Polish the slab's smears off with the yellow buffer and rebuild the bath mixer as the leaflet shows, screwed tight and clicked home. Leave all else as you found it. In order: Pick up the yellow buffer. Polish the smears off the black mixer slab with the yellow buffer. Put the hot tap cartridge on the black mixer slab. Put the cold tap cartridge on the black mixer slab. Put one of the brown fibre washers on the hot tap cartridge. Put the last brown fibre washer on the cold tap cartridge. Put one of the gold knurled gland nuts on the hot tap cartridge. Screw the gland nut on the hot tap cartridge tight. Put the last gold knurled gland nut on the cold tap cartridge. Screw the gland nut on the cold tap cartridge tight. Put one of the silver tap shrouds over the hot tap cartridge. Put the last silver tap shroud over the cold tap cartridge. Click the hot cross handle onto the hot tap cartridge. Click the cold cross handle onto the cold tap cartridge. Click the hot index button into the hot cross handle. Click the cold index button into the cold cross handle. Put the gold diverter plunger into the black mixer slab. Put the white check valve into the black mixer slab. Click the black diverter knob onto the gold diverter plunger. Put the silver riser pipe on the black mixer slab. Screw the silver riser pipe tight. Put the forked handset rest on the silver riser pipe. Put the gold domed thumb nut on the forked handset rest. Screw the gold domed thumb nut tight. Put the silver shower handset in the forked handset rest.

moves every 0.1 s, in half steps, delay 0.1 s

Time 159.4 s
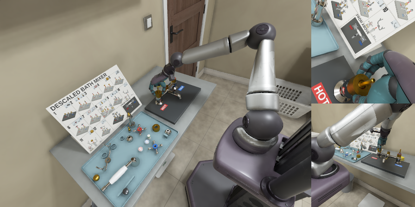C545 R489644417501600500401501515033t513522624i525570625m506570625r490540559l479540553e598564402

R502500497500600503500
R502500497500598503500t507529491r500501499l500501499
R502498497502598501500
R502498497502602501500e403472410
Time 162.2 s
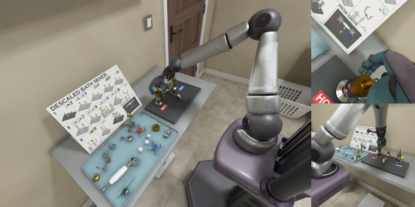C545 R489645416502600500404502529048t515515624i524578626m506579625r490540566l478539559e588549389

R502492504499382502500t500505500i500495500m500495500
R500496503499370502500
R502498501499372502500i500495500m500495500e450648568
R501500498498408503500t500504500i500494500m500495500
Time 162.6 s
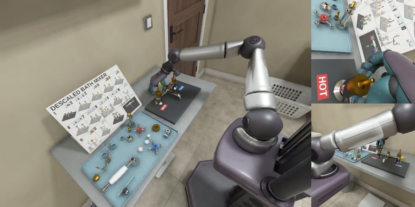C545 R489644417501600501408501461040t515519624i524574626m506574625r490540566l478539559e599579411

Ri500497500m500495500
Rt500499500i500499500m500495500
Rt500506499i500495499m500497499r500500499
Rt501518496i499489497m500493497r500500497l501500498
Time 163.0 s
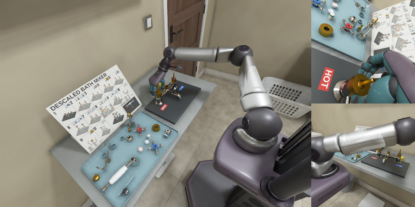C545 R489644417499600500424499435037t515520624i524573626m506571626r490540566l478539559e593591416

R502500497501502498500t502528492i498484496m500488495
R502498497501536498500t503528492m500487495r500500497l501501497
R504498498501584498500i498484496r500500497
R504498498500616500500r500500497l501500498e553378445
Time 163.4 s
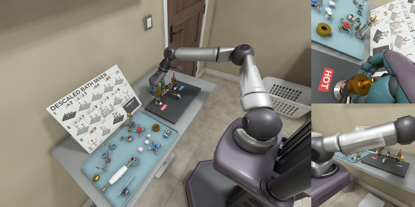C545 R489645417500600500418500443034t514522624i524571625m506570625r490540563l479540557e594590415

R502498497500626503500m499487496r500500497l500500498
R502500497500622503500r500500497l500500498
R502500497502612501500
R502502497500604500500t505528491r500501497l500501498e393330351
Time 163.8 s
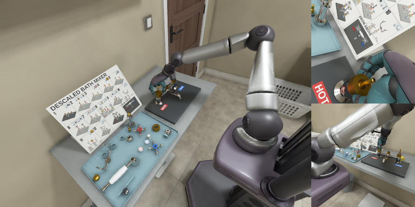C545 R489645417501600500401501510034t514522624i523571625m505570625r490540559l479540554e599566404

R502502497500598500500
R502500497500596503500
R502498497502596501500r500501499l500501498e379428363
R502498497502596501500
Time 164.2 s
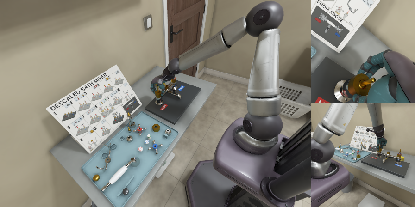C545 R489645417501600499422501562033t513523624i523571625m505570625r490541557l478541552e580541379

R502498497502606501500
R501498498502626501500t506527492r500502499
R500498497503642500500e405524485
R500498497503650500500t505526492
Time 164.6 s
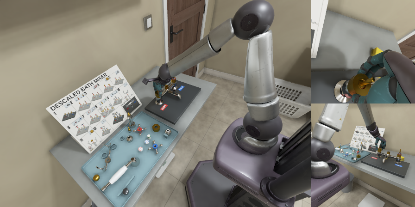C545 R489645417500600499475501597033t515522624i523571625m505570625r490542556l478542551e564536364

R500498497503622500500t502513497i499493498m500494498
R500498497501576498500t499500500i500501500m500501500r500499500
Rt500498500i500503500m500503500
Rt501496500i500504500m500504500
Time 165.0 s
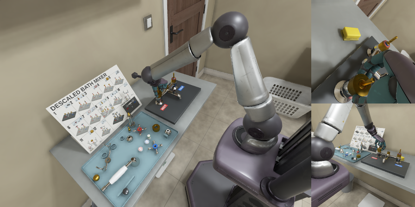C545 R489645417500600500538500593037t514521624i523573625m505572625r490542556l478542550e550542365

R501498498500502500500t501493500i500507500m500506500r500498502l500499502
Rt501495500i500505500m501506500r500498506l501497503
Ri500502500m501503500l500499504
Rl500499503
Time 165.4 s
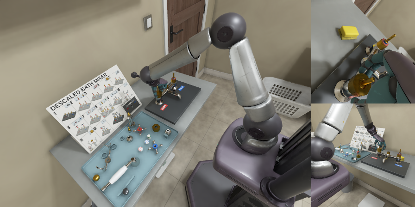C545 R489644417500600500540500592049t515515624i523579625m506578625r490540560l478540553e549543365

R503498500500468500500r500500502l501499505
R503498500500420500500r500500502
R506498499500378500500r500500502l501500504e583460491
R504498498500356500500t500501500r500500502l500500502
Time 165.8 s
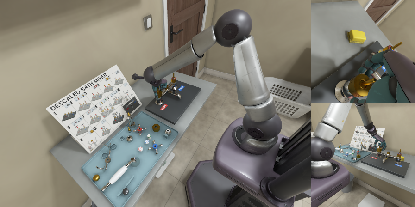C545 R488645417500600500515500599049t515515624i523579625m506578625r490540563l479539558e552541364

R504500498500362500500r500500502
R504500498502378501500
R504500498500394503500e588510563
R503498500500402503500
